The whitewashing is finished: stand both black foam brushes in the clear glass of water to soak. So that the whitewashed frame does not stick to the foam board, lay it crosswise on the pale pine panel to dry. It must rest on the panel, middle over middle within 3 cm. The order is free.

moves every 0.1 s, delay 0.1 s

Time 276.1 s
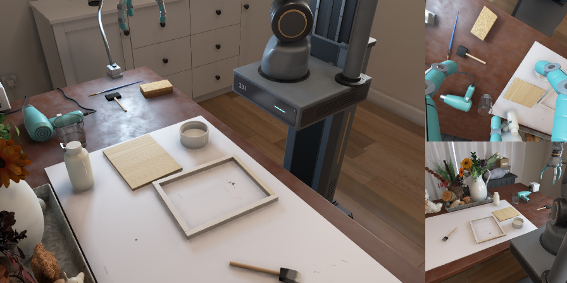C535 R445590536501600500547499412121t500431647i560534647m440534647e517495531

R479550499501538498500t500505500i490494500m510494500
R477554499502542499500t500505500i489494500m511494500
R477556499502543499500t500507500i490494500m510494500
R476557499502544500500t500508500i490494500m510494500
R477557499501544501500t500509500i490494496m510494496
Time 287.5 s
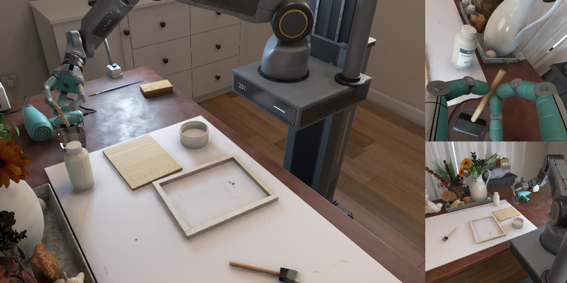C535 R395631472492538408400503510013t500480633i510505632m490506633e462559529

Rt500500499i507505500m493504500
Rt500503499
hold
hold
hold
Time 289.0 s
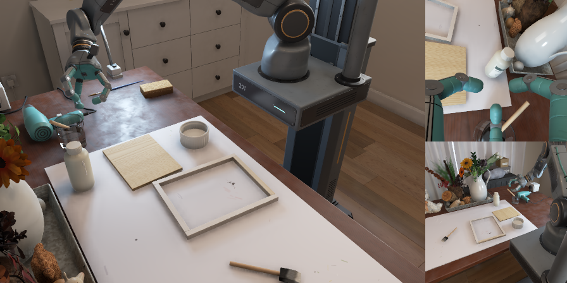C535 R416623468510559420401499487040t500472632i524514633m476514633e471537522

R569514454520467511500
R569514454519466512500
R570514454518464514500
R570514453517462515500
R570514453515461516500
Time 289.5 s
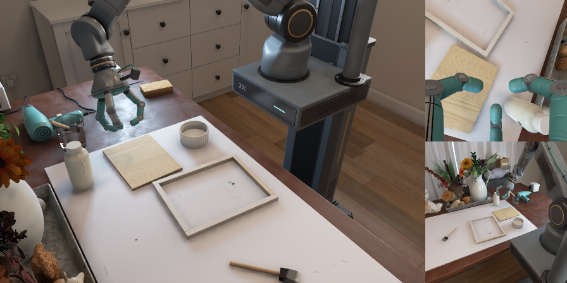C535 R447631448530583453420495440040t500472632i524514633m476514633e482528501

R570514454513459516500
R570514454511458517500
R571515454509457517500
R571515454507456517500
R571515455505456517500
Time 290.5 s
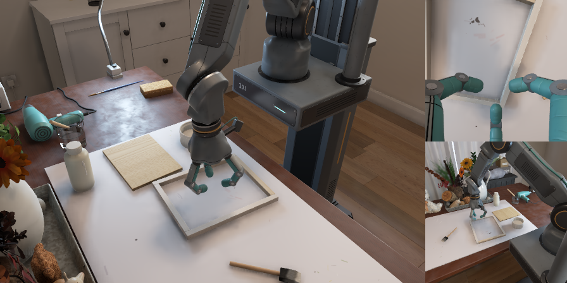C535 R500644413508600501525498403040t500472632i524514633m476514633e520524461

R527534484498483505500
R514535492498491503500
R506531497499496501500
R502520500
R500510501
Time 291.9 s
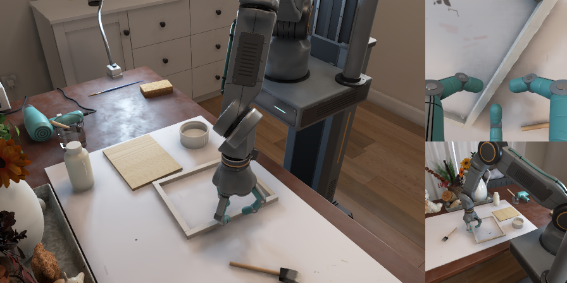C535 R511660406500600500548501412040t500472632i524514633m476514633e528534450

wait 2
R501499502
R503500503
R504501504499499500500
R505502505
R504503504
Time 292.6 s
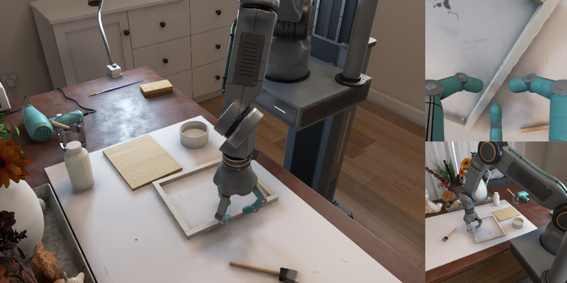C535 R512660407499600500549500413040t500472632i524514633m476514633e528534450

R503504502
R501506502
R501506501
R500507501
R500506501
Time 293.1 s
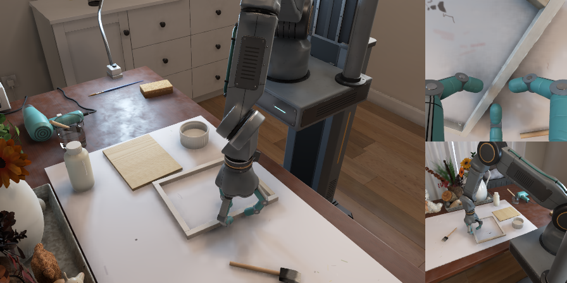C535 R513663407500600500549500413040t500472632i524514633m476514633e528535449

R500507501
R500506501
R500507501
R500507501
R500506501t500506500i496497500m508495500
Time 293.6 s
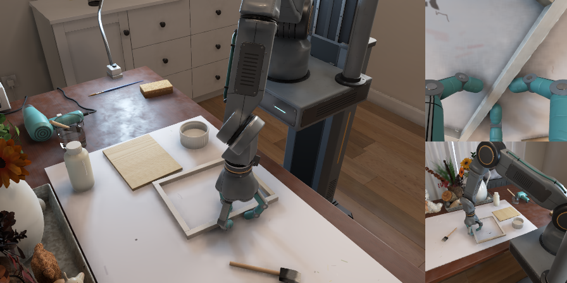C535 R513666407500600500549500413040t500472632i524514632m476514632e528537448

R500498501i492495500m509495500
Rm504498501
Rt500503501i496498501m504498501
Ri497499500m502499500
Rt500503500
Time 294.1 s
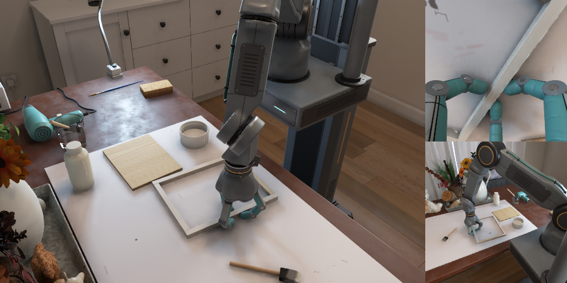C535 R513666407499600500549500413025t500478633i517510632m483510633e528537448

Rt500499500i499500500
R499499501t500503498i495497498m505497497
Rt500507496i490494494m511494493
Rt500505500i496498500m504498500
Rt500499501i502501502m502499502
R500499501m501498503
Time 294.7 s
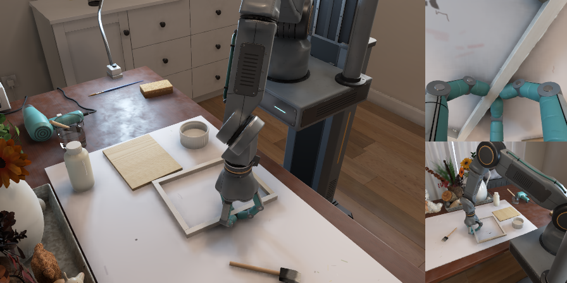C535 R513666407500600500549500413013t500481632i510507630m490507630e528537448

Rm502497501
Rm503497500
Rt500504499i497498499m502497498
Rt500509496i491494494m508494493
Rt500513493i485491489m513491488
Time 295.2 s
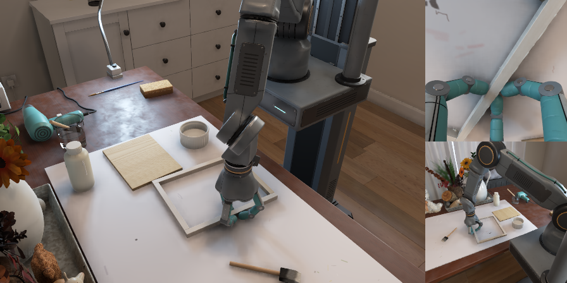C535 R513666407499600500549500413015t500480633i513508632m491506633e528537448

Rt500513492i486492489m514490487
R500498501t500514492i489491492m512489489
R500497501i489491491m511489490
R500495501t500515491i489491490
R500492501
R500487501
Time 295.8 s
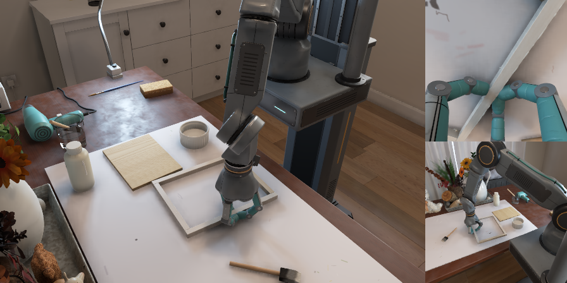C535 R513665407500600500549500413008t500482633i507507630m495506631e528537448

R500481501
R500474501
R500470501m510488489
R500468501
R499471501
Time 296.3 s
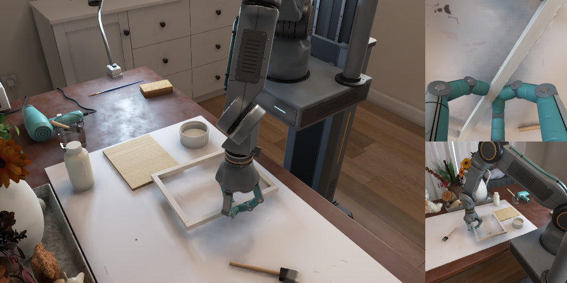C535 R513658407500600499549500413008t500482633i507507630m495507631e529531451

R499480501
hold
Rm509488490
hold
hold
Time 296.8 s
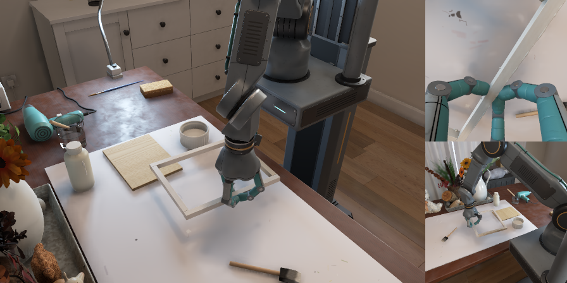C535 R513651407500600499549500413008t500482633i507507630m495506631e530527454

R496498508502499499500
R491497517
R483496530504498498500t500515490m508487491
R476496541505497498500
R470496548505497497500
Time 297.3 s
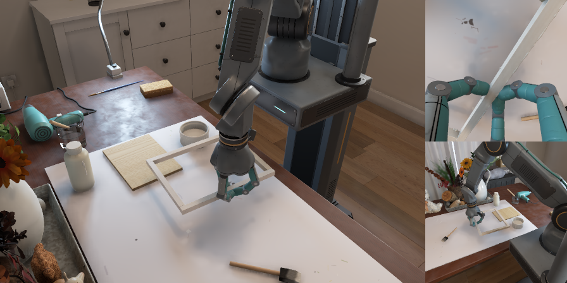C535 R510650413501600502550501414008t500482633i507507630m495506631e528526456

R466495550505497497500
R461495548504498497500
R456495544
R450495537500499499500
R446495529498498500500
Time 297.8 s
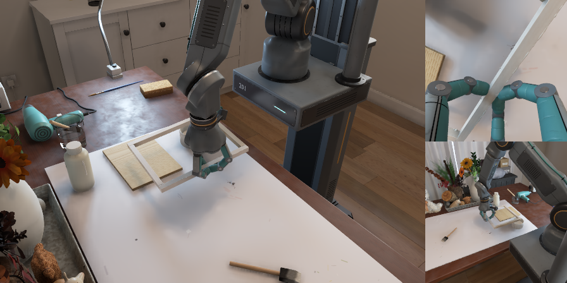C535 R495649432505600507553503415008t500482633i507507630m495506631e517522464

R442495521497498502500t500515489m507486491
R441495515496497503500
R442498511496497504500
R447501508496497504500
R461511506497498503500
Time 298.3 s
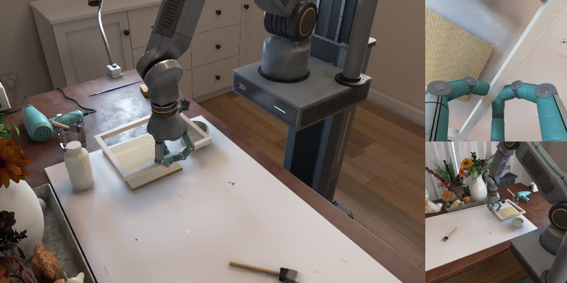C535 R472648439503600502556500417008t500482633i507507630m495506631e505523473

R476520504
R489527503499499502500
R496529501m506485492
R499526501
R500521501
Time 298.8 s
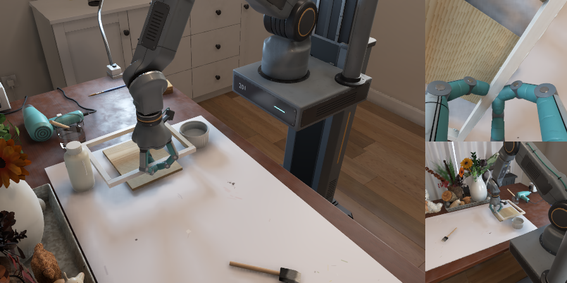C535 R463657440500600500558500418008t500482633i507507630m495506631e498530473

R500516501
R501512501
R501508501
hold
hold
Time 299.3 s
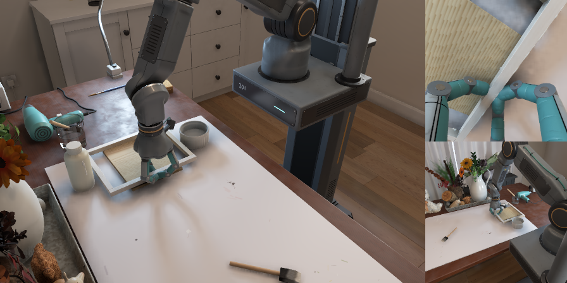C535 R463663440500600500558500418008t500482633i507506630m495506631e495535471

hold
Rt500516488m505485493
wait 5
R501499500t500509494i494495495m504494497
Rt500499500i499500500m501500500
Rt500498500i502501500m498501500
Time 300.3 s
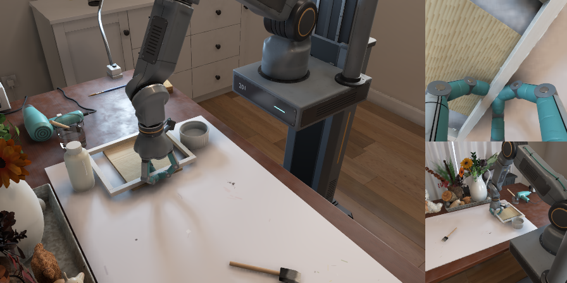C535 R463663440500600500558500418008t500482633i507507631m495507631e495535471

Rt500496500i504502500m496502500
R500499501t500491500i511505500m487506500
Rt500488499i513506501m484507500
Rt500494500i512505502m487505501
Rt500500499m492502501
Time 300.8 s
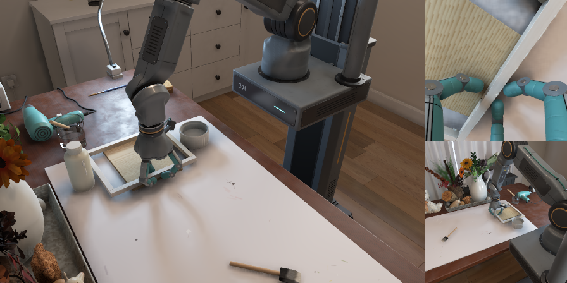C535 R463663440500600500558500418033t500470633i518512631m482512632e495535471

Rt500503500
hold
hold
R500490500t500502500i500499500m501500500
R502480499500501500500t500505498i496497498m504498498
R507467492500503499500t500501500i500499500m501500500
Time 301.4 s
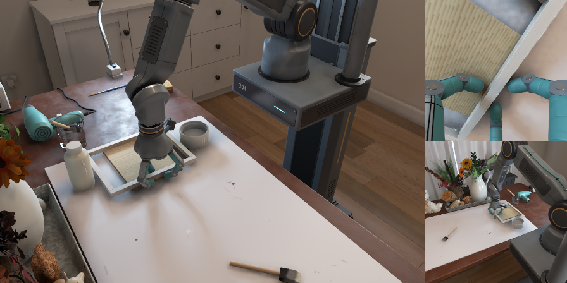C535 R463663440500600500558500418037t500473633i523514633m477513633e495535471

R515462482501506499500t500503499i496498498m504497498
R527467465502511498500t500499501i501501501m499500501
R539478450503516498500
R547488440503520499500
R550493436503522499500
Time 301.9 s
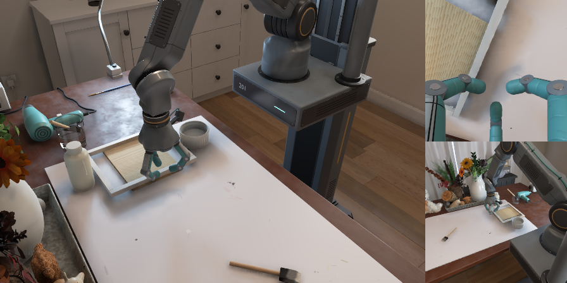C535 R469651433501600501551500414032t500475632i521512632m480512632e504528468

R551495436502523500500
R550495436501523500500
R551495436500524501500
R551495435500525502500
R551495435499526502500
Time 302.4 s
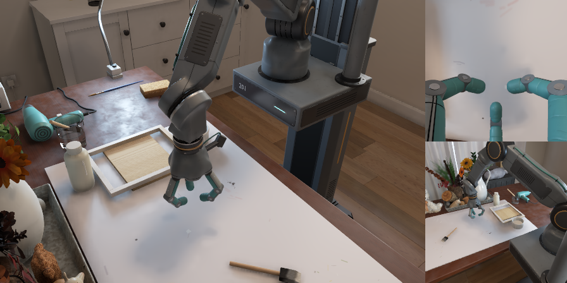C535 R490648404502600504519504402034t500475633i522513633m479512633e517534454

R550496436498526502500
R547501442497524501500
R542507449497522501500
R531518461497517501500
R521527474497512501500
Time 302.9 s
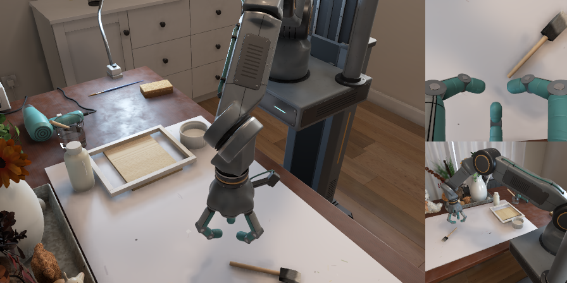C535 R508648381501600503487503401034t500475633i522513633m479512633e530546442

R511531486
R506529494498503500500
R501519499
R500510501
hold
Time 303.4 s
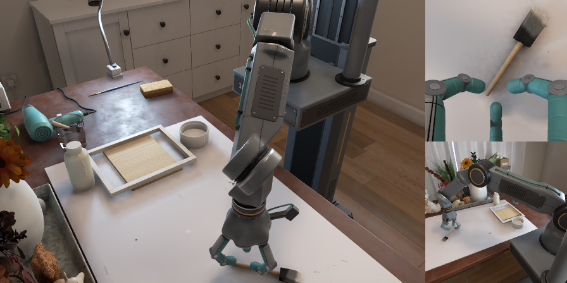C535 R515659372500600500473500404034t500475633i522513633m479512633e533557437

hold
hold
hold
R500499500
R501501499
R502504498
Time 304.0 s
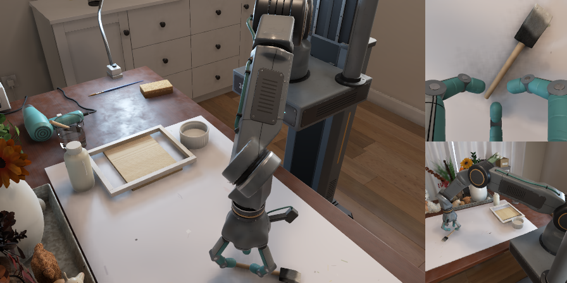C535 R515660372500600500473500404034t500475633i522513633m479512633e533557437

R502505498
R501506499
R501505500
R500506500
R500506501
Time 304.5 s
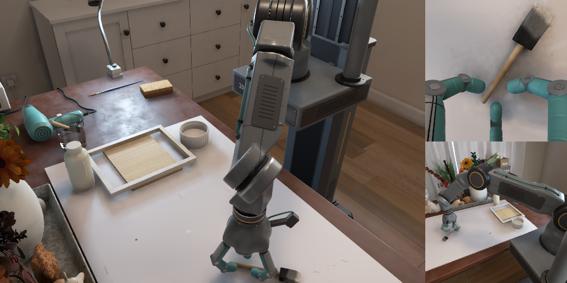C535 R516663371500600500473500404034t500475633i522513633m479512633e533560437

R500507501
R500507501
R500507501
R500506501
R500499501
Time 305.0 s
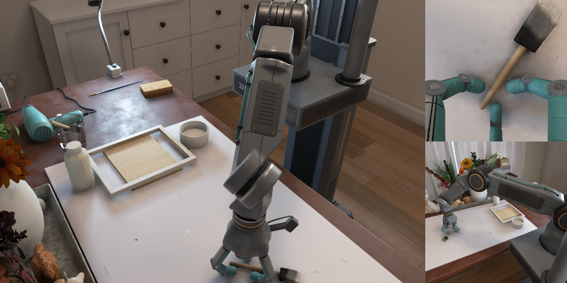C535 R516666371500600500473500404034t500475632i522513632m478512632e533562436

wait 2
Rt500501501m500501501
hold
Rt500501500
R500499501t500505500i496497500m504498500
hold
Rt500504500i496497500m504497500
Rt500499500i499500500m501500500
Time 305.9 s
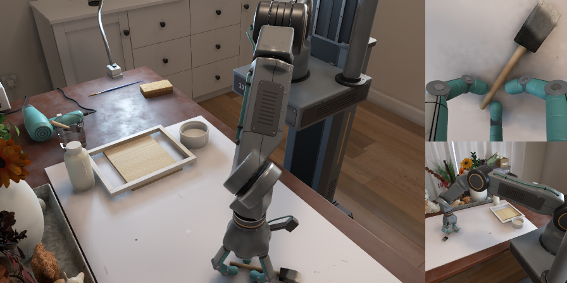C535 R516666371500600500473500404026t500480633i519511633m481511633e533562436

Rt500501499i496498498m503498498
Rt500504497i493496496m507496496
Rt500506497i492495495m508495495
Rt500505498
Rt500502502i499500503m501499503
Rt500496502i500500504m500500504
